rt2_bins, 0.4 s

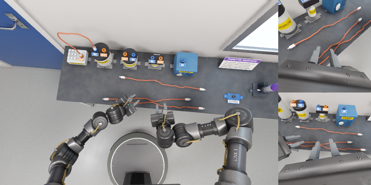R 450 -140 212, 71 -3 -70, 12 -98 17, 30. L 510 -1 100, 49 -50 -72, -81 -57 -15, 30. Base. Camera 364 -23 1186, 17 0 -99, -2 -100 0

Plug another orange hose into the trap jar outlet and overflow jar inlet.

0 138 100 109 49 150 165 185 146 155 126 198 89 106 185 128 128 128
